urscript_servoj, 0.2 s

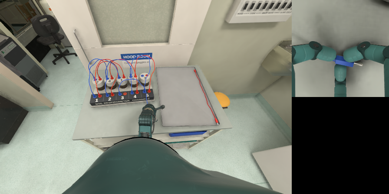R joints 10 -7 125 -9 -63 -171, 436 -84 862, 24 -9 -97, -91 32 -26, 15, tips 0 -16 135, 12 7 134, -15 9 135. Torso joints 685. Base. Head -8 54. Camera 102 -10 1570, 58 -8 -81, -14 -99 0
servoj([0.1732, -0.1283, 2.1799, -0.1514, -1.1033, -2.9840])
rq_move(229)
set_thumb([0.000, -0.016, 0.135])
set_index([0.012, 0.007, 0.134])
set_middle([-0.015, 0.009, 0.135])
set_torso([0.685])
set_base([0.000, 0.000, 0.0000])
set_head([-0.1439, 0.9496])

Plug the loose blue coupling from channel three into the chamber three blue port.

servoj([0.1805, -0.1280, 2.1802, -0.1389, -1.1039, -2.9869])
rq_move(231)
set_thumb([0.000, -0.017, 0.135])
set_index([0.013, 0.008, 0.134])
set_middle([-0.014, 0.008, 0.134])
set_base([0.000, 0.000, -0.0002])
